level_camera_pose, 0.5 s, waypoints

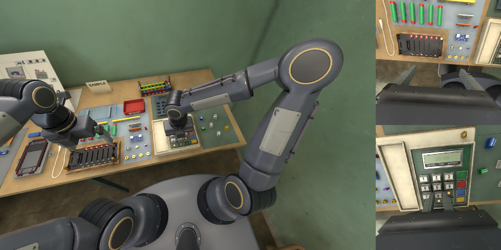R -36 553 289, 0 100 0, 98 0 22, 20. L -326 428 199, 0 100 0, 98 0 20, 110. Base. Head -12 57. Camera 606, 0 84 54, 100 0 0
R491638322500600500598500522020 L419607300500600500598500520110 B500500500 E500500

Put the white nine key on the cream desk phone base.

R493633327500600499595501531020
